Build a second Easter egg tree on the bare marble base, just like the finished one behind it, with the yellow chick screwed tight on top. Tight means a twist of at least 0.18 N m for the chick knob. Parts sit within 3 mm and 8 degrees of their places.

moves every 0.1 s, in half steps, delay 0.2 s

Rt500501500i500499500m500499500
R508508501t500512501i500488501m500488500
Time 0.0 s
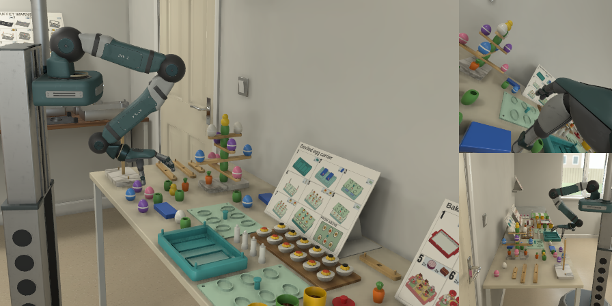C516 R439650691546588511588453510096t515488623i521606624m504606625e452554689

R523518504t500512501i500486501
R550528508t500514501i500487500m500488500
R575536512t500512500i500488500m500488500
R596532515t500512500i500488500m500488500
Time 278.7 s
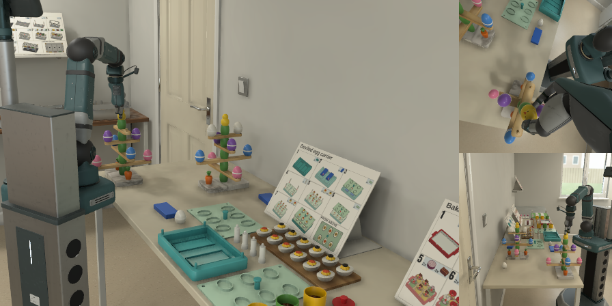C516 R388613790495580560507560420019t516522625i515569625m506545562e376542694

R513498504502412500500t500495500i500505500
R515500508500390500500t499494500i500506500m500499505
R514500510500386500500t499496500i501506500m500500506
R510500513500384500500t499499500i500502500m500500506
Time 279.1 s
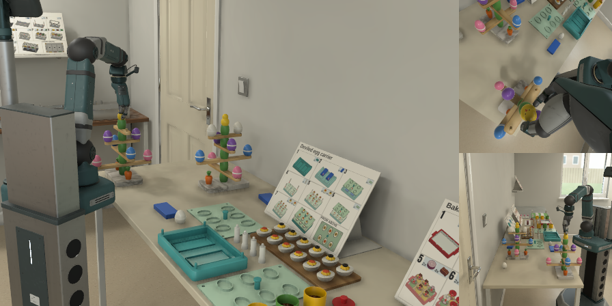C516 R389613790470580552540560431026t516518625i514574625m506544564e377542694

R506500513502384500500m500500506
R504500515502386500500t500501500i500499500
R501500516500388500500m500500503
R497500517500386500500
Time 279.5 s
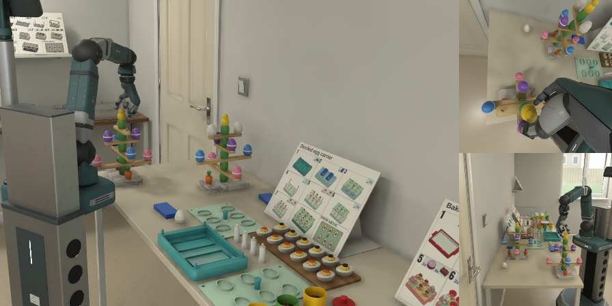C516 R390613792441580511578560485029t515516625i515577625m506544572e379544699

R494500515500386500500
R490500512500386500500
R487500510502386500500
R487500508502386500500
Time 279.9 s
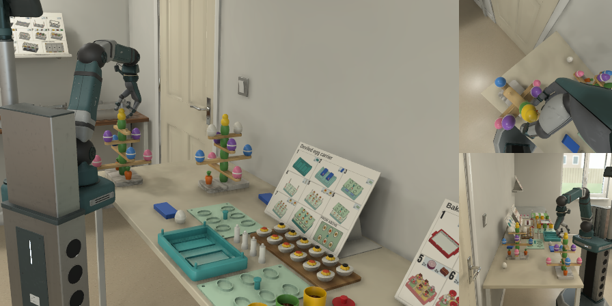C516 R390613793452580463564561548029t515516625i515577625m506544574e381547707

R486500504500386500500
R484500501500386500500
R484500499500386500500
R485500494500386500500
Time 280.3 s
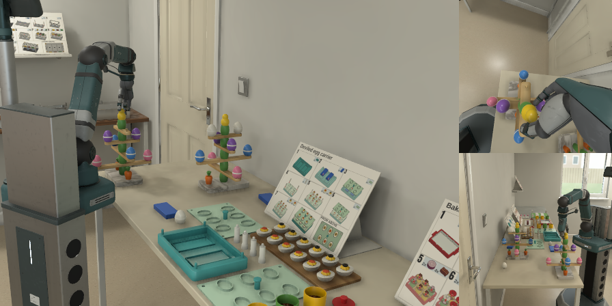C516 R388613794496580440506560580029t515516625i515577625m506544574e380550713

R487500492500386500500
R488500490500386500500
R492498487500386500500
R496498485498386500500
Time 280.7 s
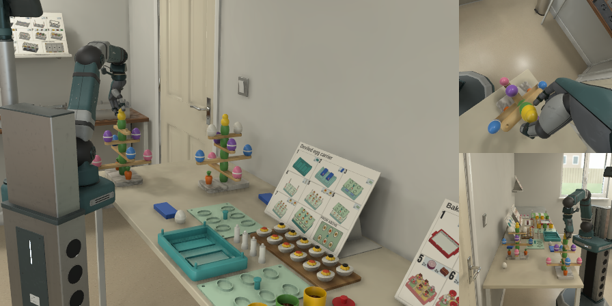C516 R387613793542580458444560557029t515516625i515577625m506544574e377550713

R497500484498386500500
R499500484500386500500
R503500483500386500500
R508500485500386500500
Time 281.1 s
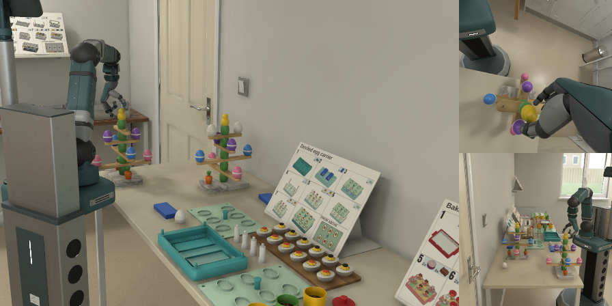C516 R386613792560580503420560496029t515516625i515577625m506544574e375547707

R510500488500386500500t500506500i500495500
R513500490498386500500
R513498492498394500500t500506500i500495500
R508500497500432500500t500501500i500495500
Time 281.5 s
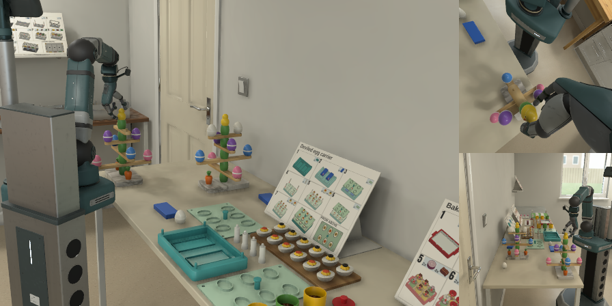C516 R387613791537580548450561438025t515519625i515575625m506544574e375544698

Ri500494500
Rt500505499i501496500
Rt500516496i502489497m500500498
R500500500t501524494i503481494m500500497
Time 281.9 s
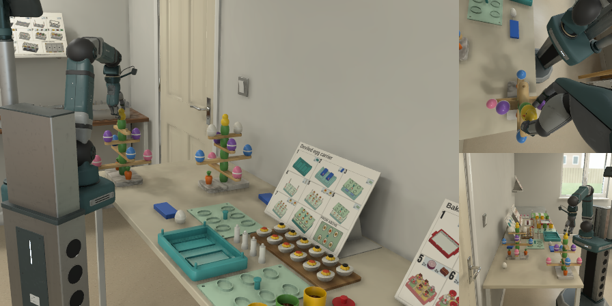C516 R388613790516580558479560423022t516520625i515571626m506544574e376542695

Rt501526493i503478493m500500497
Ri503478493m500500497
Rm500500497
Rm500500497
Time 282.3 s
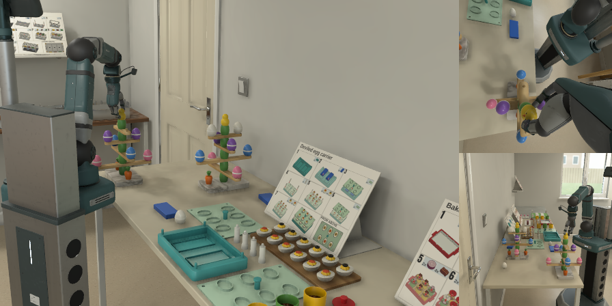C516 R388613790516580558479560423019t516522625i516569625m506544571e376543695

Rm500500497
R500500500500506500500
R494500501500544500500m500500497
R489500506502586500500
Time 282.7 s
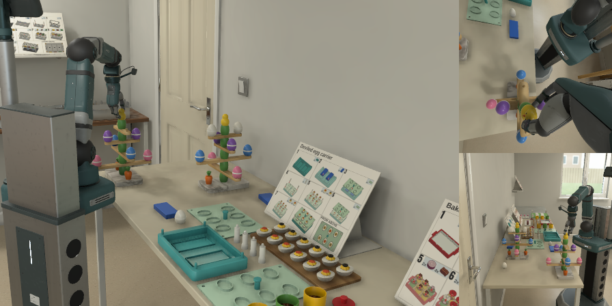C516 R388613790516580558478560423019t516522625i516569625m507544567e376543695

R487502508502606500500
R488500512502610500500t504525493m500501498
R492500513500610500500
R494500515502610500500
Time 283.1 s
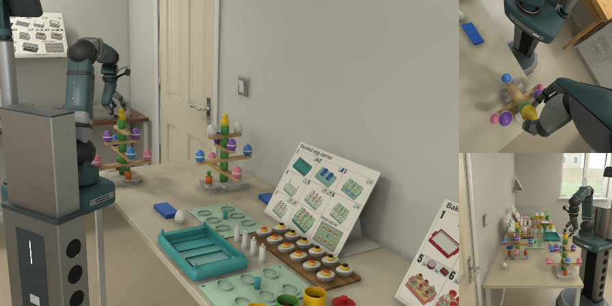C516 R387613791547580537438560450018t514523625i517569625m507544564e375544699

R498500514502610500500
R500500514502610500500
R504500515502610500500
R508500513502610500500t505525493
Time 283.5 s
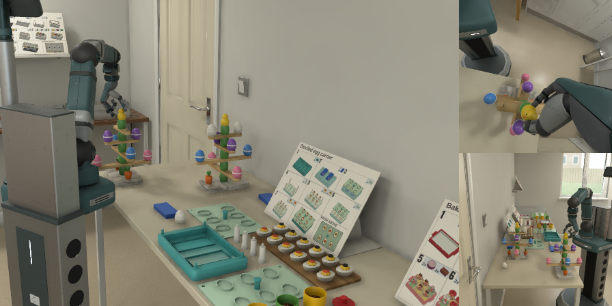C516 R386613792560580491421560511019t514523625i517569625m507545563e375547708

R510502511500610500500
R513500508500610500500
R515500506500610500500t506525493
R515500504500610500500
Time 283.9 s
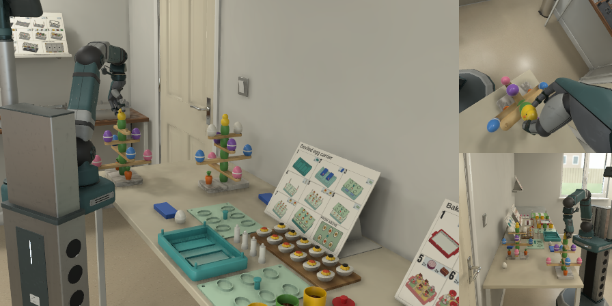C516 R387613793535580451454560565019t514523625i517569625m507545563e377550713

R516500499500610500500
R515500496500610500500
R513502492500610500500
R513502490500610500500
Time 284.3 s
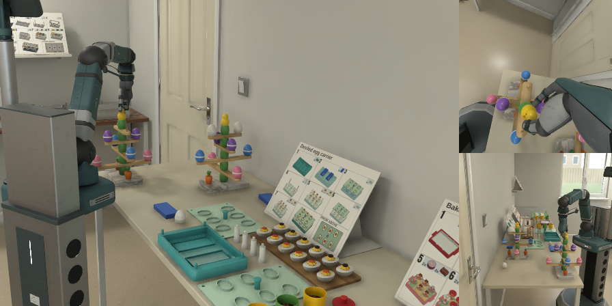C516 R389613794488580441516560579019t515523625i517569625m507545563e380550713

R510500488498610500500t507525493i501479494
R508500487498608500500
R506502485498590500500
R502500488498572500500
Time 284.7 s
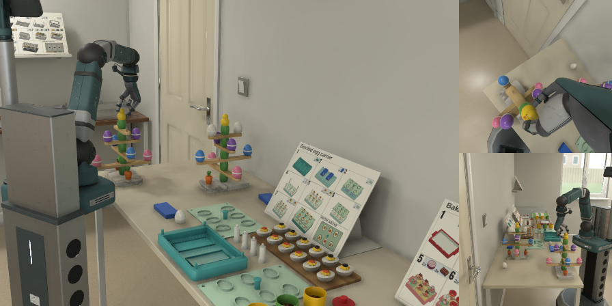C516 R390613793449580469568560543019t514523625i517569625m507545563e381547708

R500500488496564501500t508524493i501480494
R500502488496562501500
R498500488498560500500t509523494i501482495
R496500488498556500500t509522494
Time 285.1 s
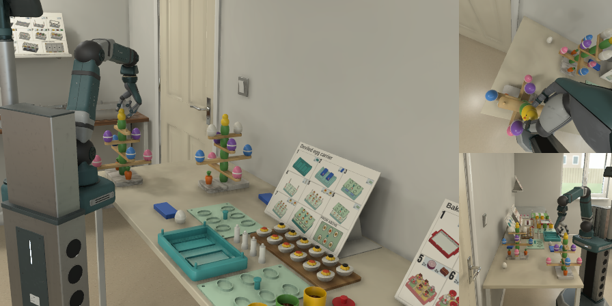C516 R390613792440580500580560502019t514523625i516569625m507545563e380545702

R496500490496536501500t510522494
Rt507516496i501487497
Rt501505499i501496499
Rt498499500i500501500
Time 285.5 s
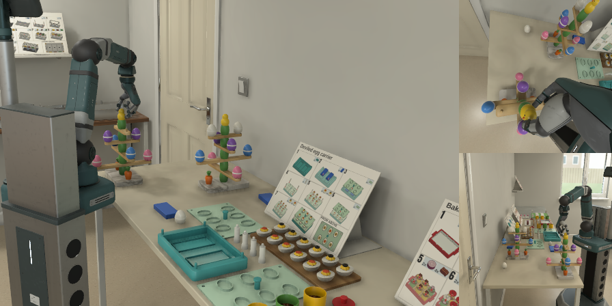C516 R390613791443580518576560477019t515523625i515569625m507545563e379544698

R498500502500502500500t499497500i501503500
R500500502502496500500t499495500i500505500
R499500504514464496500t501492499i500509500m500499505
R499502506525430490500t501494500i499508501m500498507
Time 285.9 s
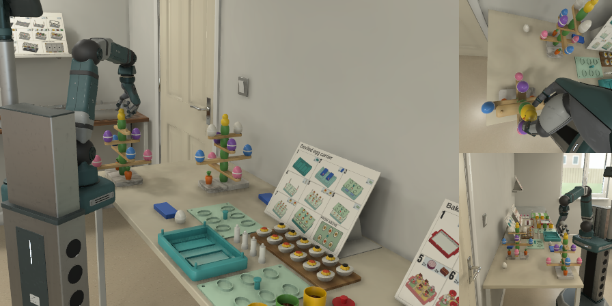C516 R390613791443580518576560477023t513520625i516572625m507545563e379544698

R499502506530414483500t501498500i499503501m500498508
R497500505531412477500i500499500m500500506
R493500505530412471500t501501500m500501504
R490500504529412467500
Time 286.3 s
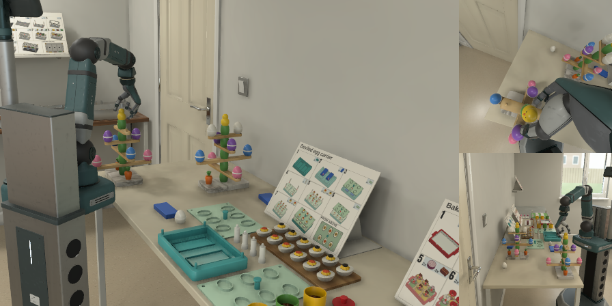C516 R390614792444583503580553527031t514514625i515580626m507543571e378542694

R490502502528412461500
R490502500528414457500m500500501
R489504498527416451500t500506499i500494499m499500500
R488506498525422452500t500503500i500498500m500500501
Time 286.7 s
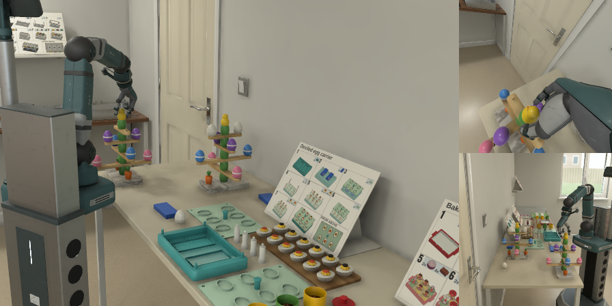C516 R389615792470595493553523582030t515515624i515578625m507544574e377541686

R491504497515452467500t501509499i501492499m500500499
Rt500499500i500501500m500500501
hold
Ri499504501m500500501
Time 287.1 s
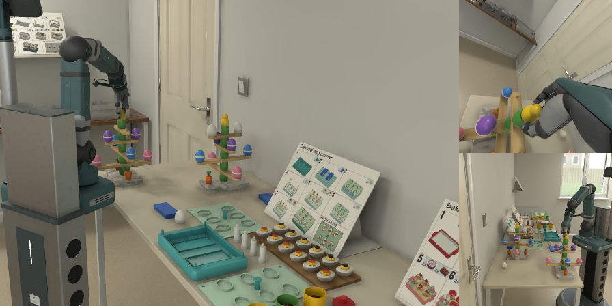C516 R389616792500600500515500599021t516521624i516572625m506544574e375540679

hold
R498500500500500500500
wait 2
R500500498500502502500t500505500i500495500
R502500498501506504500
R502502498i500494500
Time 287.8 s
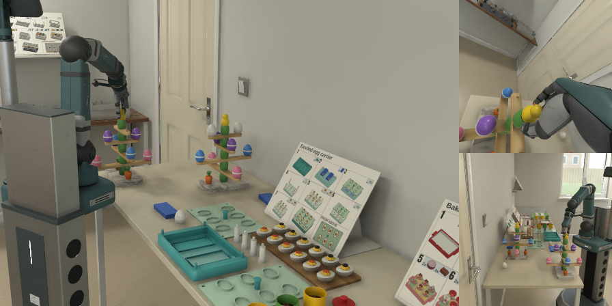C516 R388615792500600500515500599027t515518624i515576625m506544575e375540679

Rt500504500i500494500
R500502500i500494500
Rt500503500i500500499
Rt500504499i501493498m500500499
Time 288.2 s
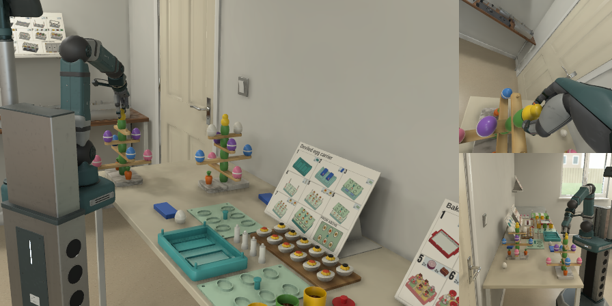C516 R388616792498600500518500598018t515523624i515570626m506544574e375540678

Rt501514497i502483496m500500497
R502502500501508506500t502523493i504475492
R502500498504518512500t502524492i504474491m500500497
R504500497504524515500t503525492i504474491m500500497
R504502497505528519500t503524493m500500497
R504502497507530519500m500500497
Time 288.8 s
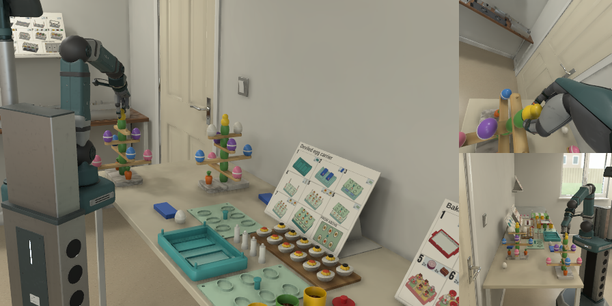C516 R388616792494600502524500597015t515525624i516568625m506544571e375540678

R504502497509528519500t506524493m500500497
R503502495511528520500
R505502495511530520500t510524493m500500497
R505504495513528520500
